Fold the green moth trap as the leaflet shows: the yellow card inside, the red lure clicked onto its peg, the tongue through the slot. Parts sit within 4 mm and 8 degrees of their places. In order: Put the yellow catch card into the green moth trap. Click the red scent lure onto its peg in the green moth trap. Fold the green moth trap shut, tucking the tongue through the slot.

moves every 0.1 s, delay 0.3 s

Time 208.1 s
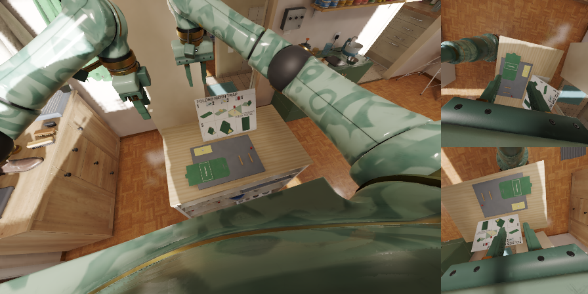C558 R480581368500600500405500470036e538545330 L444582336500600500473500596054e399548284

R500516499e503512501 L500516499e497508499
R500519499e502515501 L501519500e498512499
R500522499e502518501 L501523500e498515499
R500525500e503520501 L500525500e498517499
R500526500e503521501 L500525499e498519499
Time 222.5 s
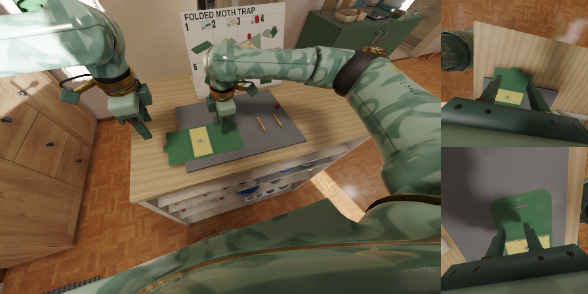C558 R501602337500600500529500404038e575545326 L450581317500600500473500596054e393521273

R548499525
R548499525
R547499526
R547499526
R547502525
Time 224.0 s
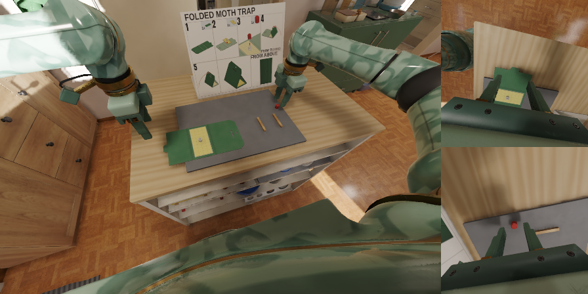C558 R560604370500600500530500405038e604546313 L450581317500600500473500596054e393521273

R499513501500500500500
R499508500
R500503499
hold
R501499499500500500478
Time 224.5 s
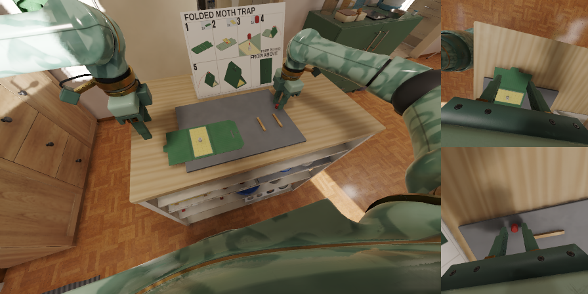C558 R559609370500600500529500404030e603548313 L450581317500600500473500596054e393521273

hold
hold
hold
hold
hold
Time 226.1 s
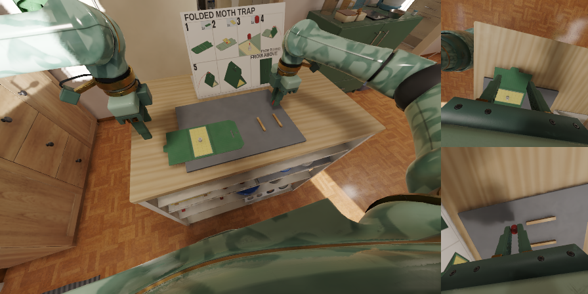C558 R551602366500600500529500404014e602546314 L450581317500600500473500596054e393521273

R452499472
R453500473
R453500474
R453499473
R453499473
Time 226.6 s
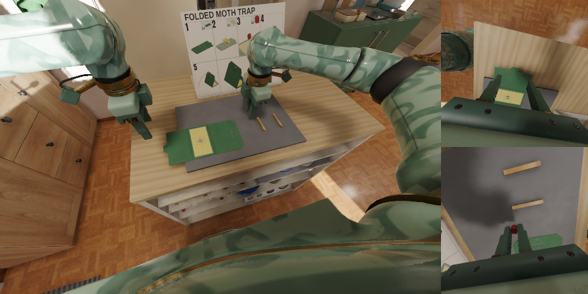C558 R525602351500600500529500404014e591546321 L450581317500600500473500596054e393521273

R453499473
R452500473
R453502473
R456502475
R473502484
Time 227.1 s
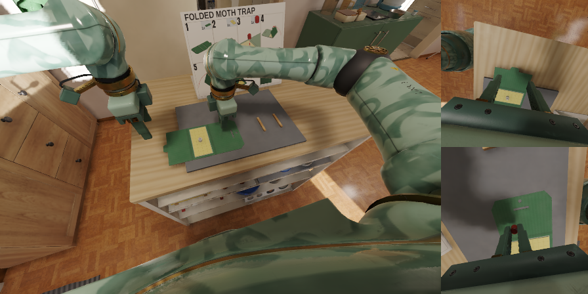C558 R499601337501600500529500404014e571545327 L450581317500600500473500596054e393521273

hold
hold
R501499500
hold
R500501500
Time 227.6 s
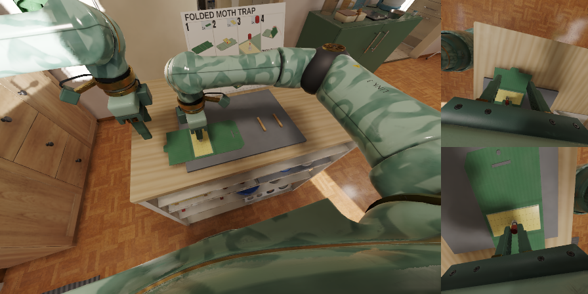C558 R482603327501600500529500404014e554544328 L450581317500600500473500596054e393521273

R501503500
R502504500
R501503500
R500503499
R500503499
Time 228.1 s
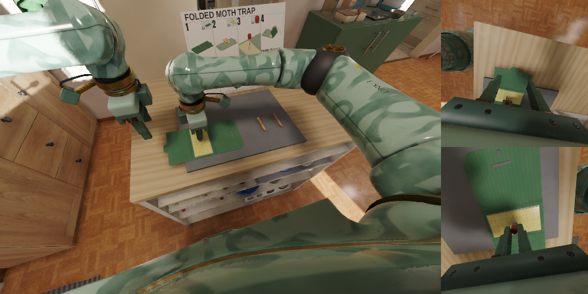C558 R482603327500600500529500404014e554545328 L450581317500600500473500596054e393521273

R500504499
R500506499
R500507500
R500504500
R500505500
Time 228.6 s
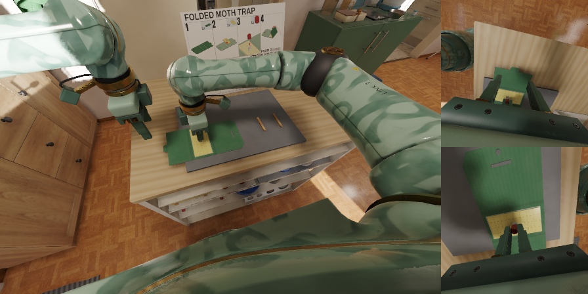C558 R482605327500600500529500404014e555546328 L450581317500600500473500596054e393521273

R501506500
R501506500
R500500500
R500499500500500500500
hold
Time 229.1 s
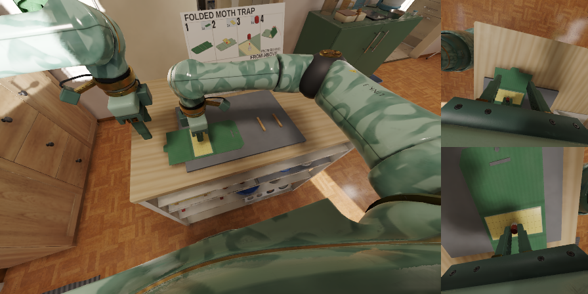C558 R482606327500600500529500404014e554547328 L450581317500600500473500596054e393522273

hold
hold
hold
R501500499500500500518 L500510500
R503499500500500500528 L501521501499501501500
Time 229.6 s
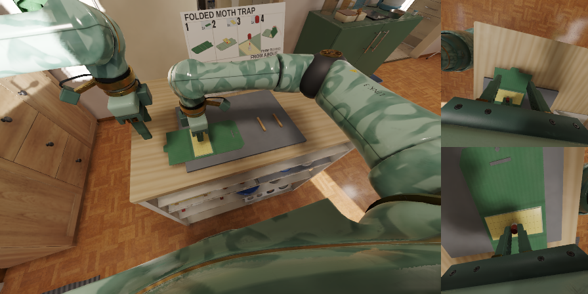C558 R482606327500600500529500404014e555547327 L450581317500600500473500596054e393521273

R516494504 L501525501
R531489508501499499505 L501525501500501501500
R542492511 L502524501500501501500
R548499513499499498505 L502524501500502501500
R550502514499499498500 L501524501
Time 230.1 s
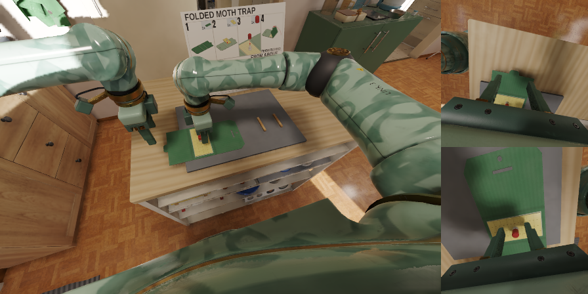C558 R487605328500600500529500404047e558546327 L450589318499600499474501596054e394526274

R549504513500499498500 L501524501499501500500
R547511512 L501524500
R542517511499500498500 L501523500500501501500
R525512507 L500514500
R508504502500500499503
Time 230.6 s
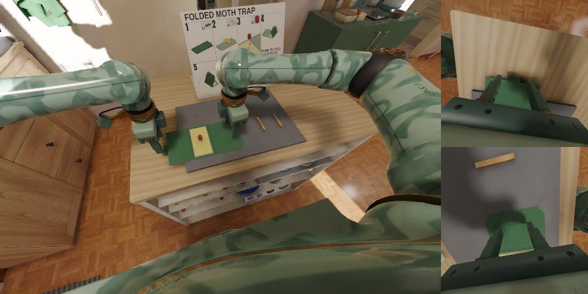C558 R513605335502600500531500405052e581545325 L451603319498600497476502597054e395535276

hold
L500499500
hold
hold
hold
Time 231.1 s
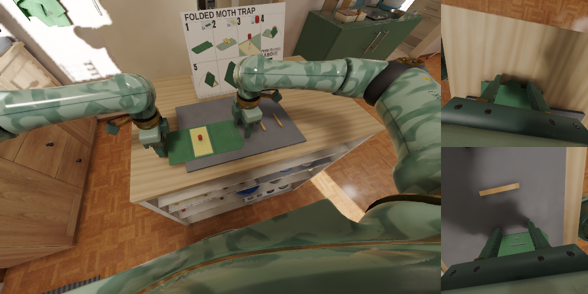C558 R522609338504600499531498405055e590547321 L451608319497600498477502597054e396539277

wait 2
R500500500 L500502499
R500501499 L500505499
R500502499500501500500 L499507499
R500502499 L500507499
L500505499
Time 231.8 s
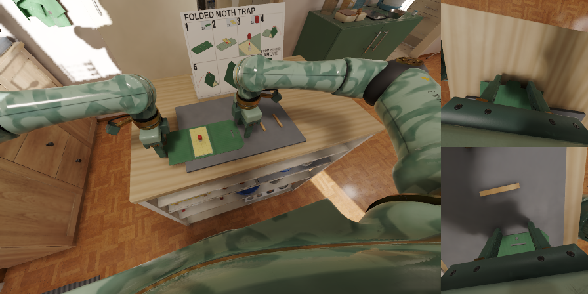C558 R521609338504600499531498405055e589547321 L451609319497600498477502597054e396539277

R500501499
R499501499 L500500500
R498500499 L501500500
R497500499
R497500499 L501500500
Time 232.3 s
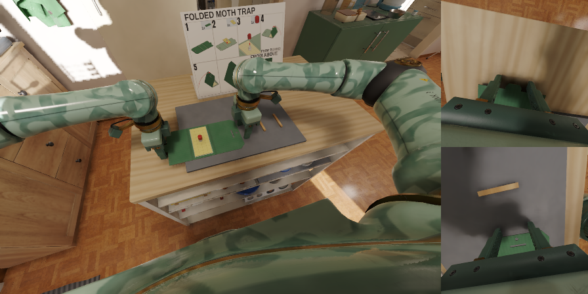C558 R521611338504600499530498405055e589548321 L451612319497600498477502597054e396541277

R498500499
R499500499
hold
hold
R499499499501499501500 L501498499
R499498499503499502500 L501497499501500500500
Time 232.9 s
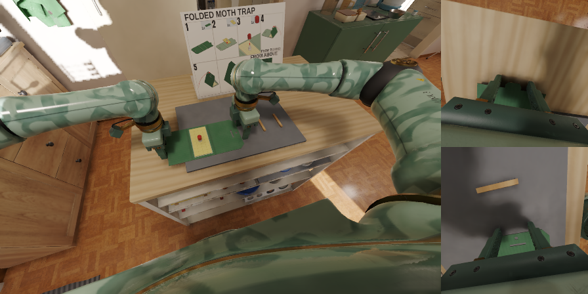C558 R520611337504600500530498405055e588548321 L451612319497600498477502597054e396541277

R499497499506499502500 L501496500
R499497499508500503500 L501495500501500500500
R498498499505502502500 L502496500501498500500
R498499499502504501500 L503498499500496500500
R498500499500505501500 L503500500500497499500
R500500499498505500500 L502500500
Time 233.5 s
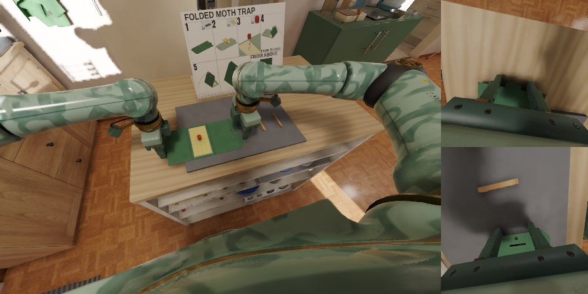C558 R520610337501600508531507405055e590548320 L451610319496600499476500597054e396540277

R499500499493504499500 L502498500
R498500499489502498500 L502495500
R498499499489501498500 L502495500
R498498499492500499500 L503495500
R497498499495498500500
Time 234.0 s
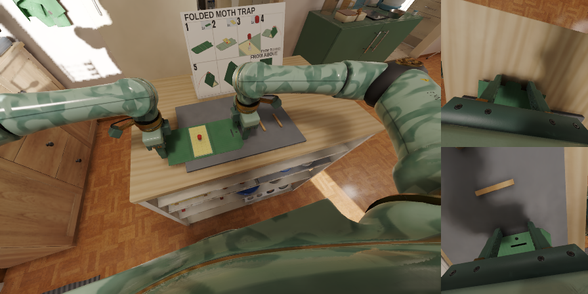C558 R520610337503600504523504403055e589548321 L451610319496600499472500596054e396540277

R496498499498496501500
R497499499500495501500
R498499500501495501500
R498500499505496502500 L502498500
R498500498508499504500
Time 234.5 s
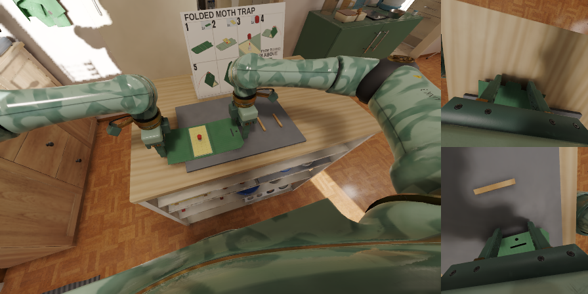C558 R520610337506599492526491404055e586547322 L451608319496600499472500596054e396538277

R497499498506502503500 L503498500
R497499498502503502500 L503498500
R497499498500502501500
hold
hold
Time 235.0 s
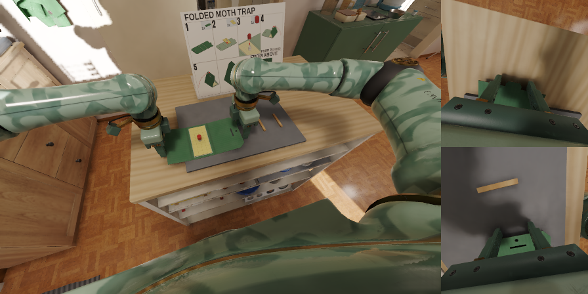C558 R520610337504600501529500404055e588548321 L451608319496600498472500596054e396538277

R497495498498500500500 L503496500498500500500
R496490498497500498500 L504492500497500500500
R495485498498500498500 L506488501497500500500
R494481497499500498500 L507485501498500501500
R491478496500500498500 L509483502499500502500
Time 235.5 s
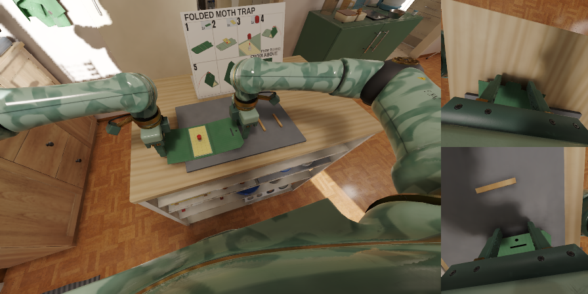C558 R520609337504600500527499404055e588547322 L452607319496600497472502596054e397538278

R489478496500500497500 L511483502499500503500
R487479496500500497500 L513484503499500503500
R486481496501500498500 L513486503499500502500
R491488497501500499500 L509492502500500501500
hold
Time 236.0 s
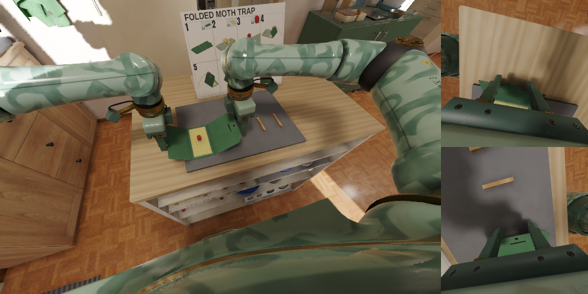C558 R516599336510599499527496404055e582539325 L455599320492599493472505596054e402531281

hold
hold
R493494497499500501500 L506496501500499499500
R486488495499500502500 L511493503501499498500
R484488495499500503500 L512493503501500497500
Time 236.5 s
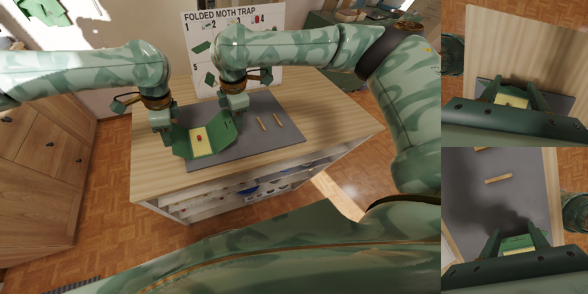C558 R513594335513599500527496404055e578535326 L458596321489599492472505596054e406528283

R484491495499500504500 L512494503502500496500
R484494495499500506500 L512496503503500495500
R484497495500500507500 L512498503503500494500
R485500495500500508500 L512499503504500492500
R485503495499500509500 L511500503504500491500
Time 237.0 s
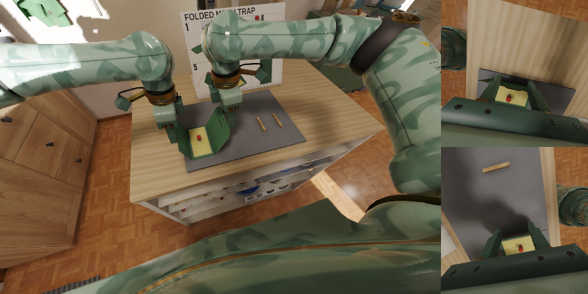C558 R506589333507600498527496404055e574533327 L464593322495600494472504596054e408527284

R485505496499500511500 L510501502505500491500
R486506496499500512500 L509502502505500490500
R489507496498500513500 L509503502505500488500
R492508497497500513500 L509503502504500487500
R493508498496500513500 L509504502504500487500
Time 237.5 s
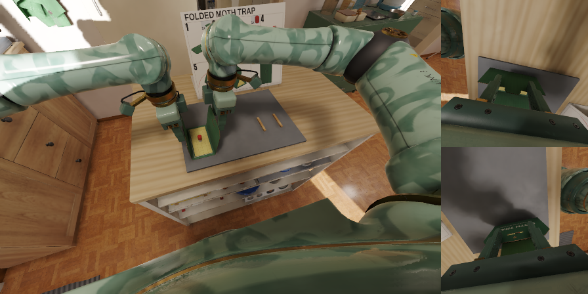C558 R497591331490599496527499404055e574538327 L470593324510600502472501596054e405531283

R494505498496500513500 L509504502504500487500
R494504498497500513500 L509504502504500486500
R495503498497500513500 L508504502504500486500
R496503498497500512500 L508504501503500488500
R496502498497500510500 L507504501502500491500
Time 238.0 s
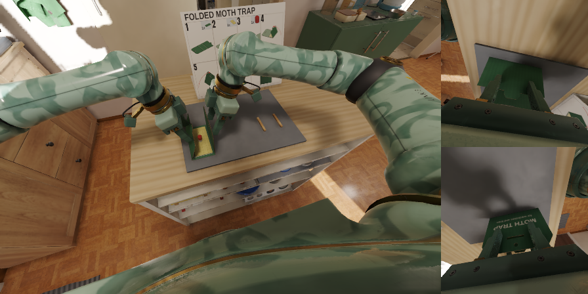C558 R493594329467594491527500404055e581548324 L475595325533594509472500596054e398541278

R497501498498500507500 L506503501502500493500
R497500499499500505500 L504503501502500495500
R498500499499500503500 L502501500501500497500
hold
L501500500
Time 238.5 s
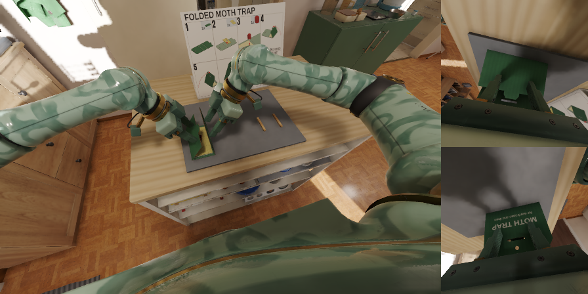C558 R490595329450586486527500404055e587556320 L478597326550586514473500596054e394551274

hold
hold
R498501499 L501500500
R496501498 L502501500
R496500498
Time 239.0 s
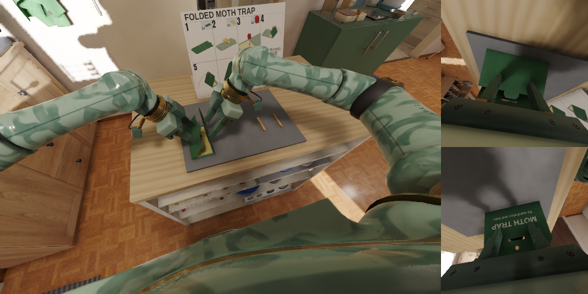C558 R490595329449585486527500404055e588557319 L479597327551585514473501596054e394552274

hold
R500500500
hold
hold
R498500499
R497500498
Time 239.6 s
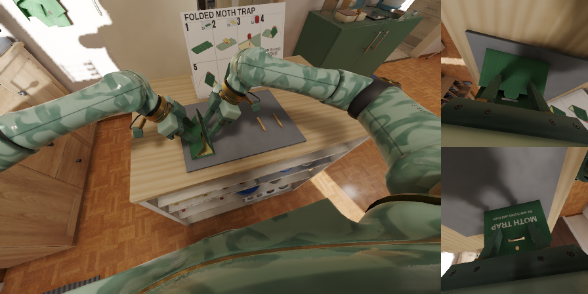C558 R489596328449585486527500404055e587557320 L479598327551585514473501596054e394553274

R497500498
R498500499
R498501499
R498501499 L499499499
R497501499 L499499499
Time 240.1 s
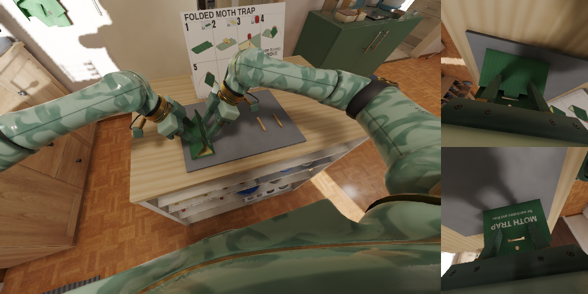C558 R488596328449585486527500404055e586557320 L479598327551585514473501596054e394553274

R497500499 L499499499
R497500499 L499498499
R498501499
R498501499 L499499500
R498501499 L499499499
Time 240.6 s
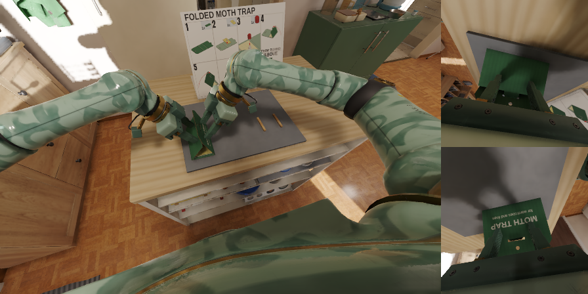C558 R487596328449585486527500404055e585558320 L479597326551585514473501596054e394552273

R497501499 L499499499
R497501499 L499499499
R498501499
R498501499
hold
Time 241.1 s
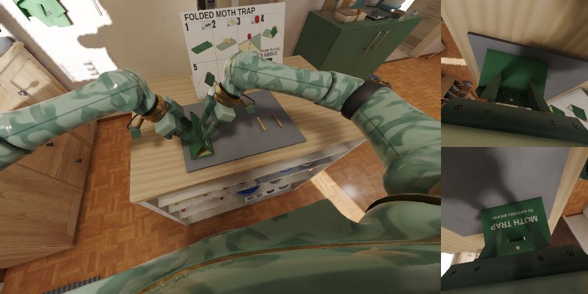C558 R485597328449585486527500404055e584558321 L478597326551585514473500596054e393552273

R499501499
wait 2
R506496501 L494495498
R514491503500500500518 L486490496500500500519
R524484505 L477484492
R530479507500500500535 L470479490500500500522
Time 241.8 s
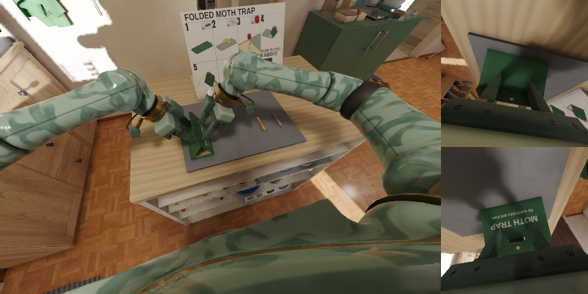C558 R485597327449585486527500404055e583558321 L478597326551585514473500596054e393552273

R533476508 L467476490
R531477508 L469478491
R520486504 L481486494
R507495501
hold
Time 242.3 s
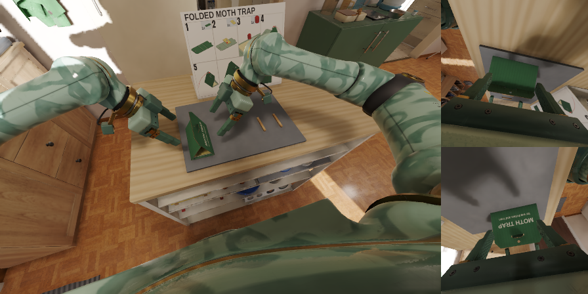C558 R498589331449585486526500404090e594553317 L465588322551585514472500596091e384547265

hold
L500499499
hold
hold
hold
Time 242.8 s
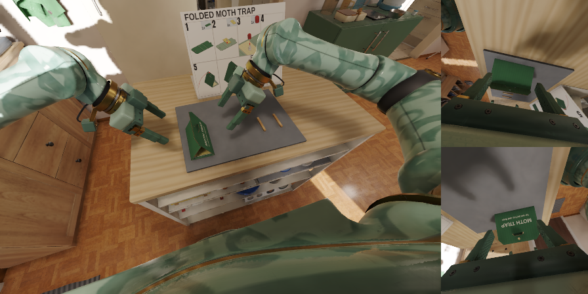C558 R503585332449585486527500404090e598550316 L460584321551585514473501596091e381545262

hold
hold
hold
hold
hold
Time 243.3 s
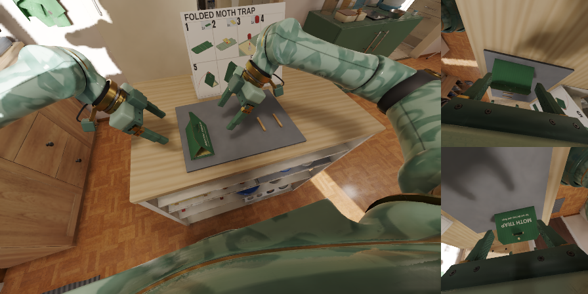C558 R503585332449585486527500404090e598550316 L460584321551585514473501596091e381545262

hold
hold
hold
hold
hold
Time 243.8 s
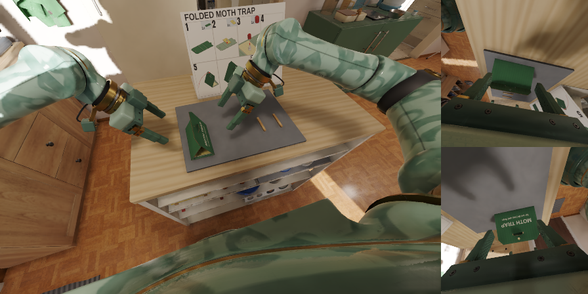C558 R503585332449585486527500404090e598550316 L460584321551585514473501596091e381545262

done
